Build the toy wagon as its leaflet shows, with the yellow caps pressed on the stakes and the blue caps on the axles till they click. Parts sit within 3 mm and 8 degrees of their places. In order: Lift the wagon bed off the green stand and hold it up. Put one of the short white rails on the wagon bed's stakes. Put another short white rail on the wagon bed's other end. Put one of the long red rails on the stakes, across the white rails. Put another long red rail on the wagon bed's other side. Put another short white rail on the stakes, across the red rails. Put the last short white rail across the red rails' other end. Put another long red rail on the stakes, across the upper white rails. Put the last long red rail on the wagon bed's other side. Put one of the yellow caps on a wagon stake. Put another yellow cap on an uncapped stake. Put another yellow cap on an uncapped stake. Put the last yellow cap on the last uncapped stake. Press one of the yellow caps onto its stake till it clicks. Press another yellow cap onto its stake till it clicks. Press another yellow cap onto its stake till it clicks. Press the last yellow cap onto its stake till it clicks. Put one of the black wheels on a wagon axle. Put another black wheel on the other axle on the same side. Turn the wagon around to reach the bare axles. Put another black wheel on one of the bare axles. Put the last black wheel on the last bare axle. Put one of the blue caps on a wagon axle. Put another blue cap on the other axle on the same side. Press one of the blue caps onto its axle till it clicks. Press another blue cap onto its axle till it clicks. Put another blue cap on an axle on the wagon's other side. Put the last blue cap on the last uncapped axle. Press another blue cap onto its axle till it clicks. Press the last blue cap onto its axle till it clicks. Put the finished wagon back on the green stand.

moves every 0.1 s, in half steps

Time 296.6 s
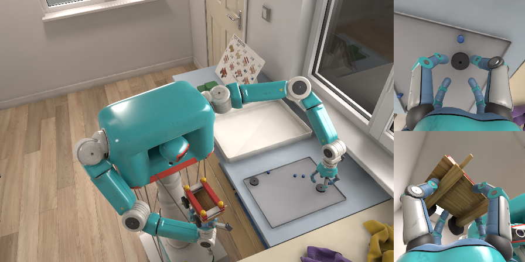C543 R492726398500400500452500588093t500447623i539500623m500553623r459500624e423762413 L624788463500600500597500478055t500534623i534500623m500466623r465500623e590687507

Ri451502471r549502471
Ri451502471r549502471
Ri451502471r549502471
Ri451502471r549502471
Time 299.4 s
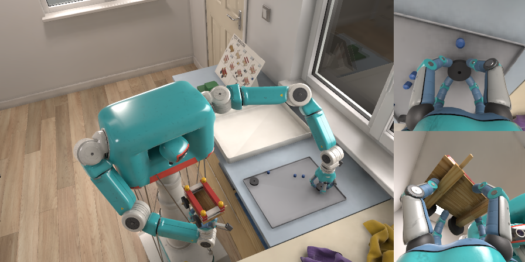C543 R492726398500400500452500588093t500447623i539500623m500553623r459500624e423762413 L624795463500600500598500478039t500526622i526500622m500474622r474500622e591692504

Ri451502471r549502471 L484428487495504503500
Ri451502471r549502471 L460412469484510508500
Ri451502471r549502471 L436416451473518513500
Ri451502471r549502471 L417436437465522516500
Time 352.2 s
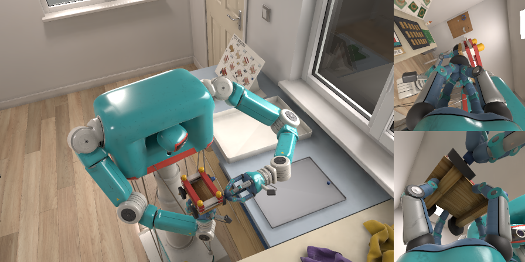C543 R491711398499400500454500589093t500447623i539500623m500553623r459500623e423747413 L513709397412499453519408466001t500507623i508500623m500492623r492500623e579719491

Ri452504471m500445480r550504470 L519496533
Ri451504471m500446480r549504470 L499496563i490500495r510500495e514490558
Ri451504471r549504470 L472496584t500494497i490500495m500510495r511500495
R498496501500498500500i451504471m500445480r549504470 L458498585t500494496i490500494m500511494r511500494
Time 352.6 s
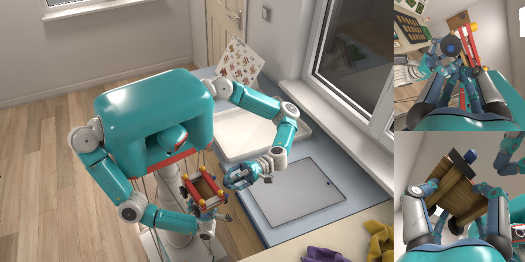C543 R492710398500400500452500588093t500447623i539500623m500553623r459500623e423746413 L511709411412499453519408466000t500506623i507500623m500494623r493500624e581718502

Ri451504471r549504470 L459498568
Ri451504471r549504470 L467496534
Ri451504471r549504470 L473496506r511500494
R498496501i451504471r549504470 L477496494t500494497i491500495m500509495r510500494
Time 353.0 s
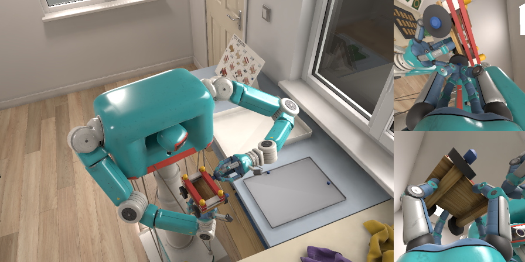C543 R492710398499400500452500588093t500447623i539500623m500553623r459500623e423746413 L504709417412499453519408466000t500506622i507500623m500494623r493500623e582717508

Ri451504471m500446480r549504470 L478498493t500497499i495500498m500505497r506500497
Ri452504471r549504470 L478496493t500495498i492500496m500508496r509500495
Ri452504471r550504470 L478496493m500509495
Ri452504471m500445480r550504470 L482496495
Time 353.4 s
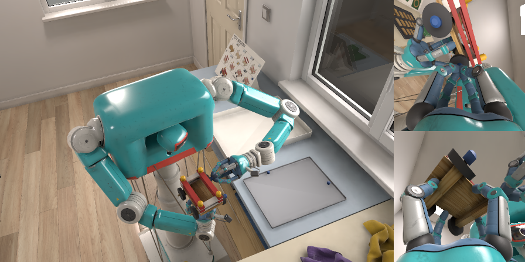C543 R491710397499400499451500587093t500447623i538500623m500553623r458500623e422746413 L502709416412499453519408466000t500506623i508500623m500493623r493500623e582717505

Rt500541489r550500472
Lt500495497i491500496
hold
hold
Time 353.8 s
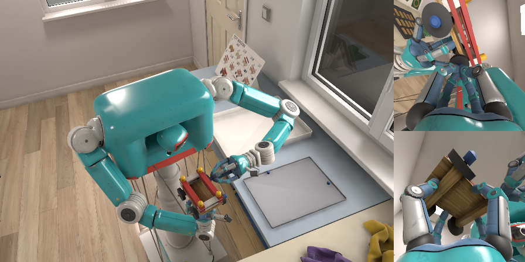C543 R490710397499400499450500587093t500447623i538500623m500553623r458500623e422746413 L502709416412499453519408466000t500506623i508500623m500493623r493500623e582717505

hold
hold
hold
hold
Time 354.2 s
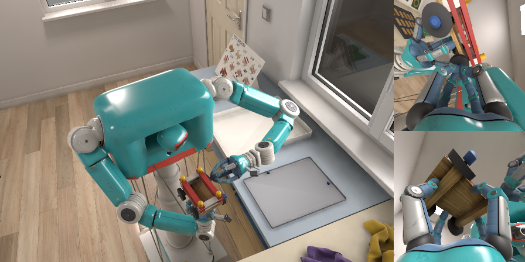C543 R490710397499400499450500587093t500447623i538500623m500553623r458500623e422746413 L502709416412499453519408466000t500506623i508500623m500493623r493500623e582717505

L511496509
L539500522502500499500t500498498i494500497m500506497r506500496
L567514535506500491500t500505500i502500499m500497499r498500499
R499496503498500501500 L584534543514498481500t500510500i509500500m500490500r491500500
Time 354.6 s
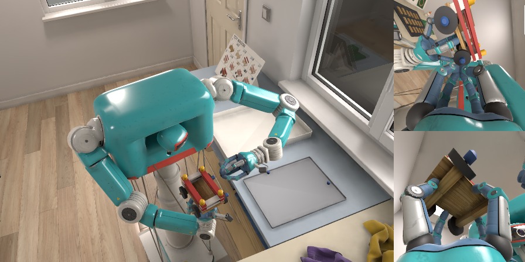C543 R492710398500400500451500587093t500447623i539500623m500553623r458500623e423746413 L512711421412505453515408463003t500509622i509500623m500492623r491500623e583715513

R498496501500488500500 L580558538521496467500t500510501i510500500m500489500r490500500
R498498501500474500500 L573578533528496455500
R500498500500458500500 L567586539533496452500m500495501
R500496500500442500500 L566586552533494452500t500501500
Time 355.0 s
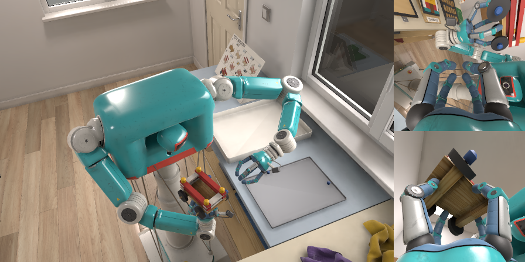C543 R492711398500400500431500573093t500447623i539500623m500553623r458500623e423745412 L528730430421542455488418444022t500517623i517500623m500483623r483500623e587699523

R498496501500424500500 L564582563531494453500
R498496501498414501500 L561578570528496455500
R498496501498410501500 L560574573527496458500
R498496501500408500500e501486473 L563572576528496460500
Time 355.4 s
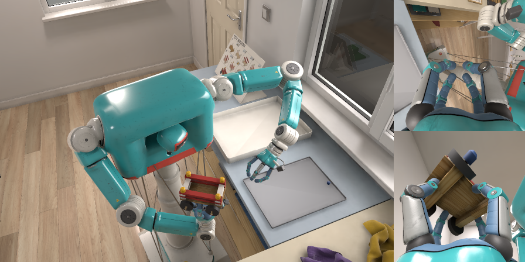C543 R492711398500400500401500517093t500447623i539500623m500553623r458500623e423744408 L542748445442573464467439428022t500518623i518500623m500482623r482500623e587685530

R498496501500408500500 L565570579527496461500
R501496502500408500500 L564566582527496461500
R498496501500410500500 L560562587527496461500
R498496501500410500500 L555560590525496462500
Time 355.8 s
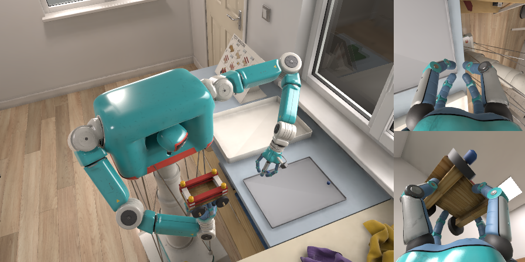C543 R492711398500400500413500451093t500447623i539500623m500553623r458500623e423741403 L557763463467592480456466417022t500518623i518500623m500482623r482500623e586677535

R498496501500408500500 L550558597524496460500
R501496502498408501500 L545558597525496462500
R499496503498408501500e503494491 L538564590524498465500
R498496501500408500500e501502502 L532570577521498467500
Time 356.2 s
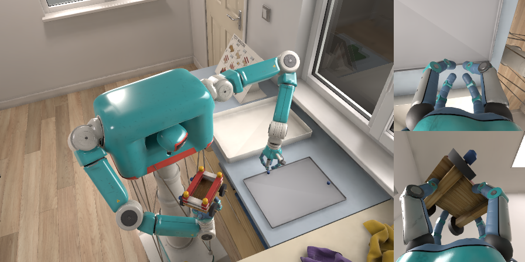C543 R492711398500400501465499406093t500447623i539500623m500553623r458500623e424738400 L566778484494600497452494412022t500518623i518500623m500482623r482500623e584676539

R498496501500408500500 L519564550513498479500
R499496503500410500500e501500502 L507552522
R500496500500420500500 L502530506
R500498500500434500500e501502502
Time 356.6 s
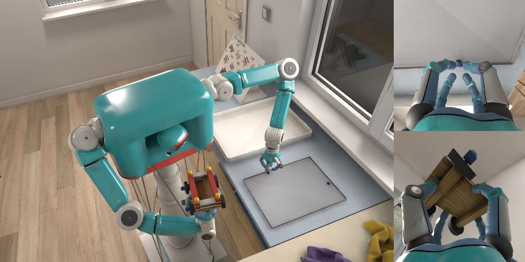C543 R492710398500400501527499404093t500447623i539500623m500553623r458500623e424738400 L569788488500600500453500412022t500518623i518500623m500482623r482500623e584684539

R498496501500450500500
R499496503500464500500t500541490m501445480r550500473e499504506
R499496503500480500500m501445480
Rm501445480
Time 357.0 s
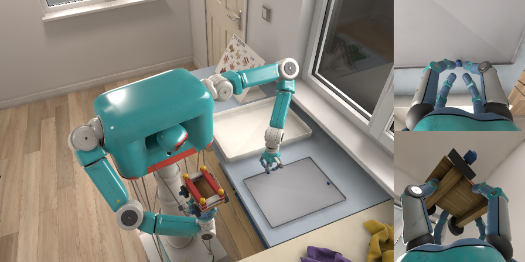C543 R492711399500400500548500412093t500447623i539500623m500553623r458500623e424739401 L568787488500600500453500412022t500518623i518500623m500482623r482500623e584684539

Rm501445480
Rm501445480
Rm502445480
Rm502445480
Rm502445480 L500498500
Rm502445480 L501498497
R500496500m502445480
Rm502445480 L500496500
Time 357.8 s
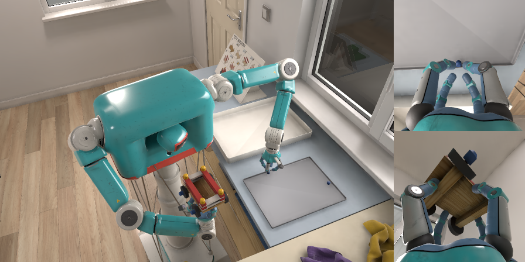C543 R492711398500400500548500412093t500447623i539500623m500553623r458500623e424739401 L569787488500600500453500412022t500518623i518500623m500482623r482500623e584685539

Rm502445480
Rm502445480
Rm502445480 L499502503t500495500i495500500m500505500r505500500
Rm502445480 L500510507
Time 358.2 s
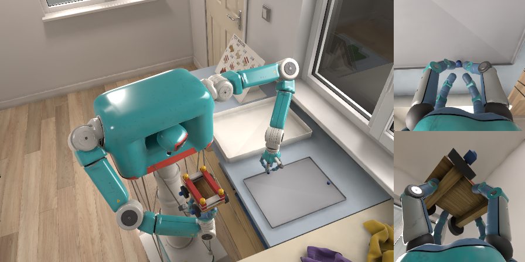C543 R492710398500400500548500412093t500447623i539500623m500553623r458500623e424739401 L569788488500600500453500412021t500517623i517500623m500483623r483500623e584685539

Rm502445480 L499516510t500495500m500506500r505500500
Rm502445480 L497518509t500495500i495500500m500506500r505500500
Rm502445480 L497514507t500497499i496500498m500504498r504500498
Rm502445480 L499510503t500493496i490500495m500510494r510500495
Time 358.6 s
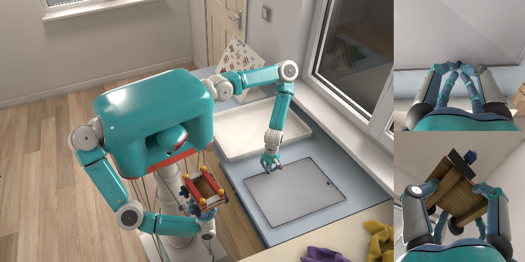C543 R492710398500400500548500412093t500447623i539500623m500553623r458500623e424739401 L568791489500600500453500412008t500510623i512500623m500489623r489500623e584687539

Rm502445480 L499508503t500498499i497500499m500504498r503500499
Rm502445480 L498508501t500494497i492500496m500509496r508500496
Rm502445480 L500506500
Rm503445480 L500502500t500499499i498500499m500503499r502500499
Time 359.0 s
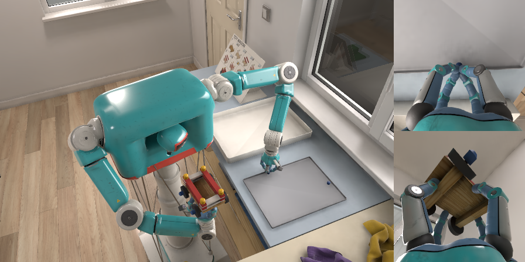C543 R492710398500400500548500412093t500447623i539500623m500553623r458500623e424739401 L568794490500600500453500412000t500507621i508500621m500493621r492500621e584689539

Rm503445480 Lt500503502i502500502m500497502r498500502
Rm503445480 Lt500500501i499500500m500501500r501500500
Rm503445480 Lt500499500m500502499r502500499
Rm503445480 Lt500501501i500500501m500499501r499500501
Rm503445480 Li501500501r499500501
Rm503445480 L499500503
Rm503445480 Lm500499500
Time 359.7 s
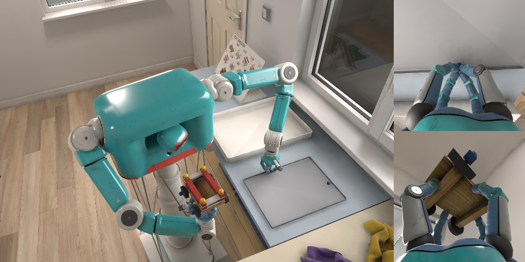C543 R492710398500400500548500412093t500447623i539500623m500553623r458500623e424739401 L569794490500600500453500412006t500510624i510500623m500491623r490500623e584689539

Rm503445480 L501500497
Rm503445480 L504500488
Rm503445480 L506500479
Rm503445480 L506500479
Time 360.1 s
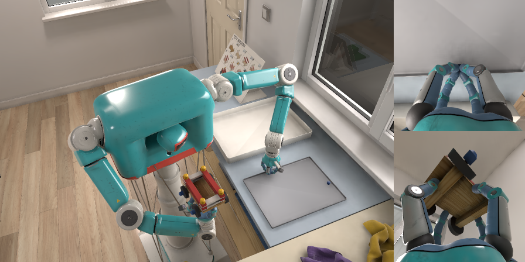C543 R492710398500400500548500412093t500447623i539500623m500553623r458500623e424739401 L569794487500600500453500412006t500510624i510500623m500490623r490500623e584691538

Rm503445480 L503498486
Rm503445480 L501498494
Rm503445480
Rm503445480
Rm503445480
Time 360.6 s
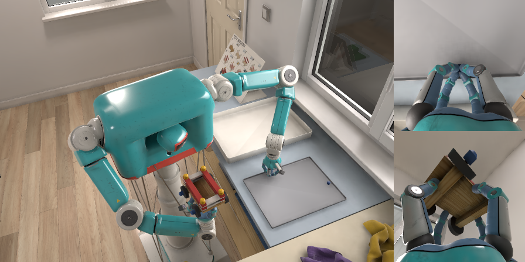C543 R492710398500400500548500412093t500447623i539500623m500553623r458500623e424739401 L570795485500600500453500412006t500510624i510500623m500490623r490500623e584692537

Rm503445480 L498490501t500508499i508500500m500492500r492500500
Rm503445480 L498476501499500498500t500509499i509500500m500491500r491500500
Rm503445480 L500468500499494498500
Rm504445480 L500470500500486500500t500503500
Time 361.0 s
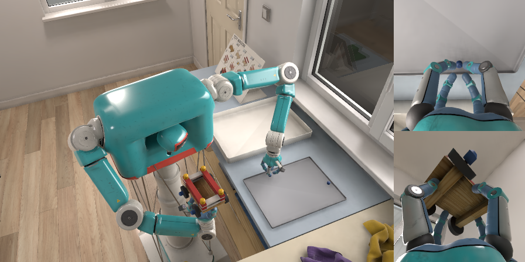C543 R492710398500400500548500412093t500447623i539500623m500553623r458500623e424739401 L570790485500600500456500410022t500518623i517500623m500483623r483500623e585689538

Rm504445480 L500478500500482500500
Rm504445480 L498484501500484500500
Rm504445480 L499490503500490500500
Rm504445480
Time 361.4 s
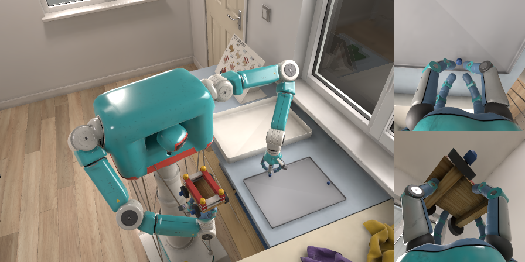C543 R492710398500400500548500412093t500447623i539500623m500553623r458500623e424739401 L570787485500600500465500406024t500519623i518500623m500481623r481500623e584686538

Rm504445480
Rm504445480
Ri451500470m504445480
Rm504445480 L498506501
Rm504445480 L498524501
Rm504445480 L499532503
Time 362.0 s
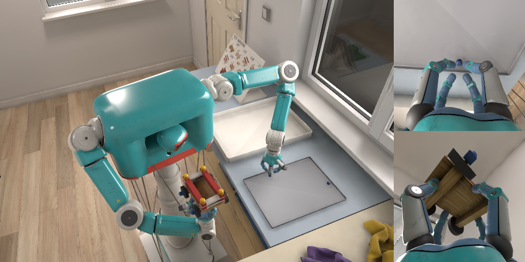C543 R492710398500400500548500412093t500447623i539500623m500553623r458500623e424739401 L570790485500600500465500406024t500518623i518500623m500481623r481500623e584689538

Rm504445480 L499528503
Rm504445480r549500474 L498522501
Rm504445480 L498520501
Rm504445480 L500514500
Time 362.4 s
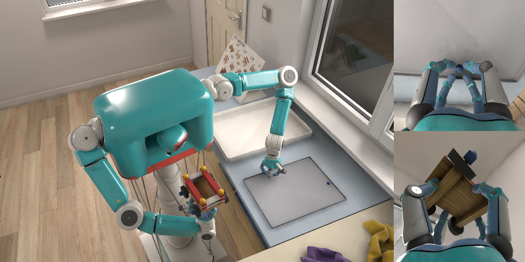C543 R492710398500400500548500412093t500447623i539500623m500553623r458500623e424739401 L570796485500600500465500406024t500518623i518500623m500481623r481500623e584694538

Rm504445480 L500506500
Rm504445480
Rm504445480
Rm504445480
Rm504445480 Lt500495500i495500500m500505500r505500500
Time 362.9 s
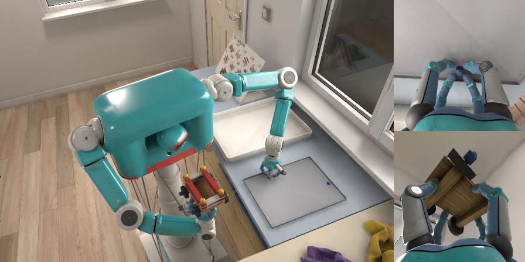C543 R492710398500400500548500412093t500447623i539500623m500553623r458500623e424739401 L570797485500600500465500406024t500518623i518500623m500481623r481500623e584695537

Rm504445480
Rm504445480 Lm500505500r505500500
Rm504445480 Lt500495500i495500500m500505500r505500500
Rm504445480 Lt500498499i496500498m500504498r504500498
